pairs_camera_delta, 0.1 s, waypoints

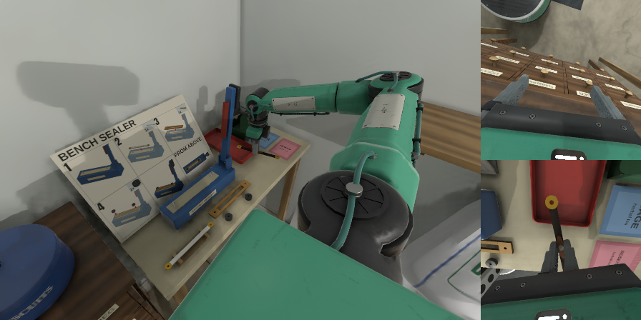R 62 -41 875, 0 74 67, 40 -62 68, 11. L -515 517 145, 0 73 68, -56 56 -61, 110. Base. Head -56 43. Camera 629, 1 -73 -68

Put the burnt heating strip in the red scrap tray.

R: position x=-44 y=-24 z=+23 rotation rx=+0.4 ry=+8.3 rz=+7.7 grip=-3 | L: position x=+0 y=+1 z=+0 rotation rx=+0.1 ry=-0.1 rz=+0.0 | base forward=+0 left=+0 turn_left=+0.0 | head pan=+0.1 tilt=+0.0
